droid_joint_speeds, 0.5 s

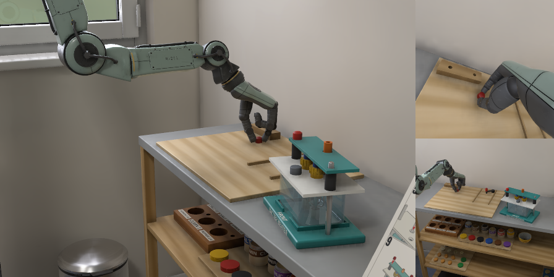R joints -5 9 83 -17 -56 27, 647 15 30, 2 -1 -100, 95 -31 2, 4, tips 19 38 148, 21 71 150, 8 53 84, -14 48 75. Torso joints 828. Camera 3 -1412 477, 31 91 -28, 94 -33 -1

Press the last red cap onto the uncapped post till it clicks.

[0.01, 0.00, 0.04, 0.02, -0.03, -0.03, 1.00, 0.000, 0.000, 0.000, 0.000, 0.000, 0.000, 0.000, 0.000, -0.011, 0.000, 0.003, -0.009, 0.000]
